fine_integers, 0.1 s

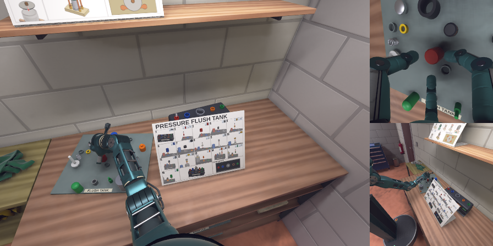R 585 408 78, 20 42 -88, -39 -79 -47, 50, tips 0 -33 153, 29 17 153, -29 17 153. Base. Camera 112 0 751, 71 0 -70, 0 -100 0
58466,40762,7766,-25919,5963,-1447,4964,0,-3264,15271,2879,1662,15274,-2899,1674,15292,0,0,0

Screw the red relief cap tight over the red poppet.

58533,40690,7647,-25931,5943,-1481,4976,0,-3265,15261,2872,1692,15269,-2898,1692,15287,-4,0,2
